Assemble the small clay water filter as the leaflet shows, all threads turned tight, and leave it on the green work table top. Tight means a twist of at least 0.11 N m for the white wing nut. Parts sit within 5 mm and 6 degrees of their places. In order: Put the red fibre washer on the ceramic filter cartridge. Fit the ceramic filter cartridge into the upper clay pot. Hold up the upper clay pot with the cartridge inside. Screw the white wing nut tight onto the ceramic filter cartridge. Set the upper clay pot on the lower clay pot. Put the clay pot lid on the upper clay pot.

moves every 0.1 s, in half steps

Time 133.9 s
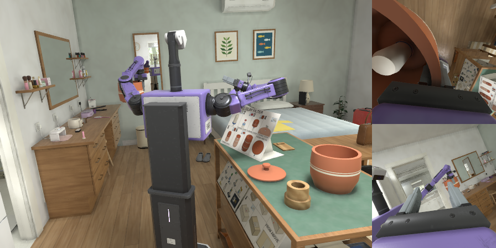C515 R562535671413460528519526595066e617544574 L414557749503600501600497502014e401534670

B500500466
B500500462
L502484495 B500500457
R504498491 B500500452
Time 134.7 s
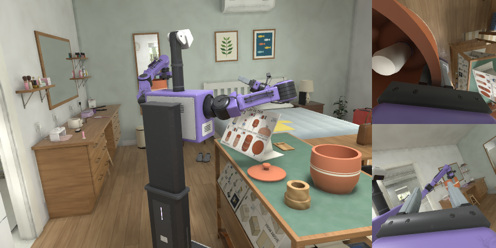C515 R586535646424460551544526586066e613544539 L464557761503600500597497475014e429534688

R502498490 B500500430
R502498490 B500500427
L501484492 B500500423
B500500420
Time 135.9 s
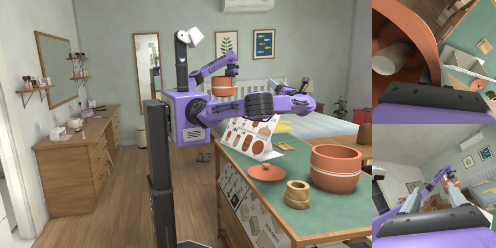C515 R609535563474460588589526538066e561544464 L590557729500600497557498418014e517533695

B500500404
L492484494 B500500404
L492484494508500506500 B500500404
L491484496508500506500 B500500405
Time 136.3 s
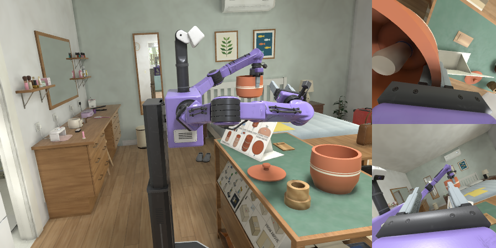C515 R602535530498460592596526513066e530544447 L627557696499600496534497406014e548533681

B500500406
L493484497509500504500 B500500407
B500500408
B500500409
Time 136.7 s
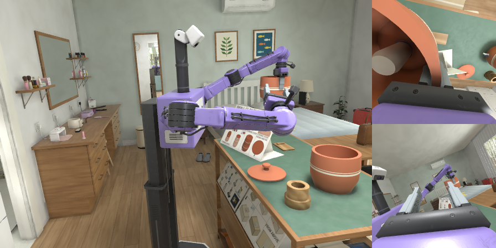C515 R587535501521460589596526488066e496544439 L654557655497600495509496400014e574533660

L492484499510500502500 B500500412
L491484500 B500500414
L490486502509498500500 B500500417
B500500420
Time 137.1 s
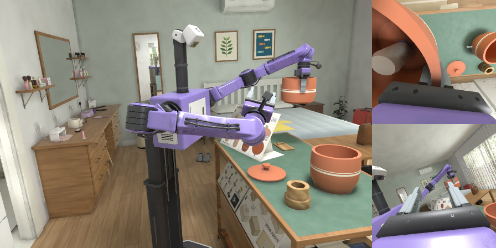C515 R567535479542460582591526466066e464544440 L668557613495600496485495401014e592533635

B500500424
L492484503509500500500 B500500427
B500500430
L492484503510500493500 B500500434
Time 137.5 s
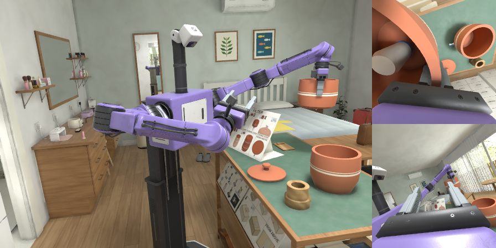C515 R547535464557460572582526449066e438544447 L672557575493600495466493406014e602533611

L492486503512500488500 B500500438
R493498501 B500500442
B500500447
B500500452
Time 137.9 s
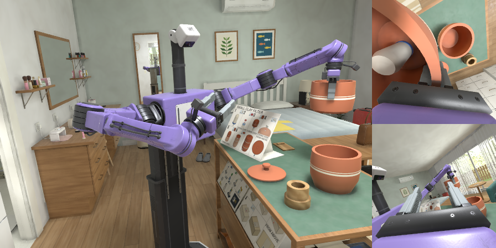C515 R529535456568460562573525437066e418544456 L670557546496600497452495413014e608534595

L495486506 B500500457
B500500461
L496484505511500490500 B500500466
L495484506 B500500472
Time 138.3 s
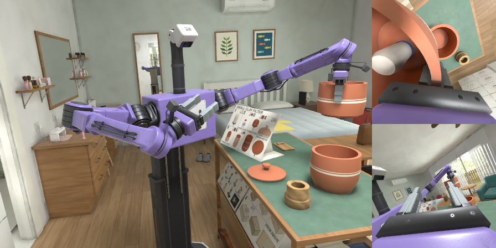C515 R516535451574460554566526429066e405544464 L666557527496600497443496418014e609534581

B500500477
R494498504 B500500483
L496486509509498491500 B500500488
R497498503 L497486507 B500500493
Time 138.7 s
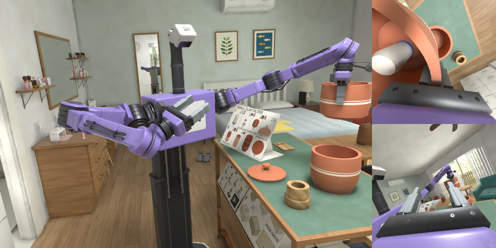C515 R511535450576460551563526426066e400544468 L664557519497600498440497420014e610534575

hold
L496486505507500490500
L494484504
hold
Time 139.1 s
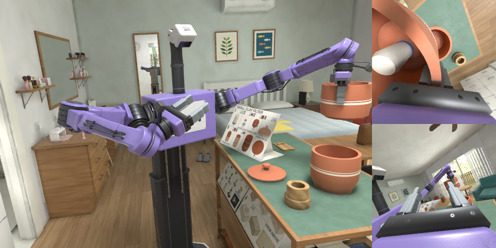C515 R511535450576460551563526426066e399544468 L664557518499600497440497420014e610534576

hold
hold
L492502499
L492522499
L491546496
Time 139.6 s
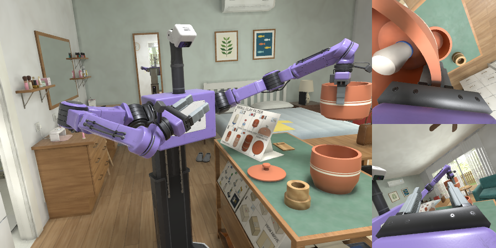C515 R511535450576460551563525426066e399544468 L664558518499600497440497420014e611534577

L491562496
L492572494
L492574494
L492568494
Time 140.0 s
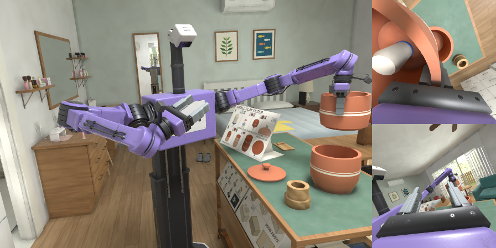C515 R511535450576460551563526426066e399544468 L663570517499600497439497421014e613540581

L491554496
L491530500
L493510501
L494494504
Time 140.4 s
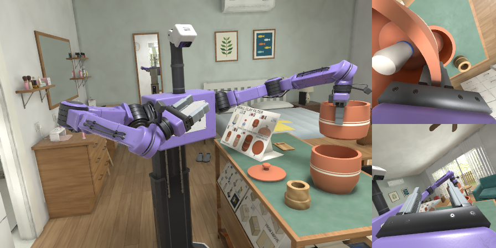C515 R511535450576460551563526426066e399544468 L663579516498600497440497420015e614543583

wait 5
L495484502
hold
hold
L483486488
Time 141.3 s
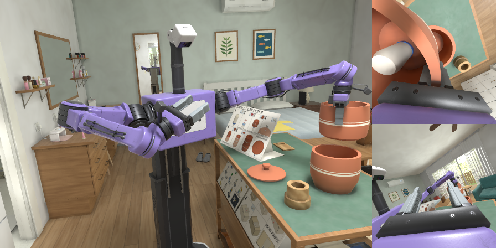C515 R511535450576460551563526426066e399544468 L663579516499600497440497420015e614543583

L471488476
L453490457510500493500e495504476
L442490443e492502468
L434490436511502494500e491500461
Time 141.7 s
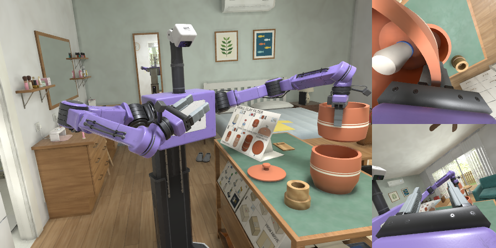C515 R511535450576460551563525426066e399543468 L658580511499600498440497420015e614544581

Re501504503 L435494434e487494459
L443502442e487494461
L451512452e488498468
L464520468510500493500e491502481
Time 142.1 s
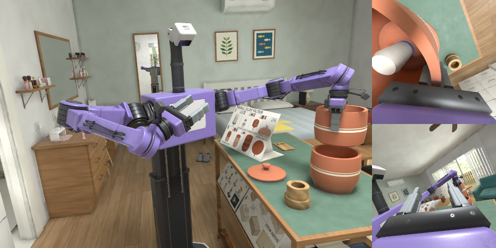C515 R511535450576460551563526426066e399543468 L650582501498600498440497420015e614544576

L475526482e493504490
L485526493e495506496
Re500506504 L492524499e496506498
L495514502e494502499
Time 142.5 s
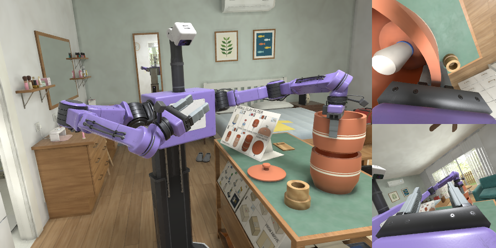C515 R511535450576460551563525426066e399543468 L647588498498600498440497420015e614546575

Le493498497
hold
L496486505510500491500
hold
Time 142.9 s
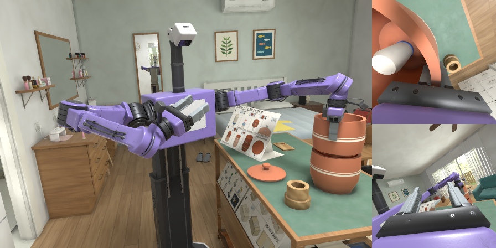C515 R511535450576460551563526426066e399543468 L647590498497600499440497420015e614547575

hold
hold
L496490505
L495494506
L497498507
